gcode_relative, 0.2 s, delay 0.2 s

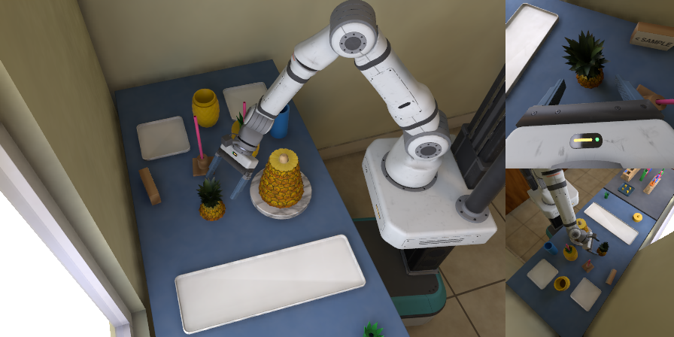R 620 12 86, 52 45 -73, 66 -75 1, 95. Camera 583 747 1162, -4 -59 -81, -100 7 0

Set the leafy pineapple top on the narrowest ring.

G91 G1 X11.5 Y10.8 Z-2.7
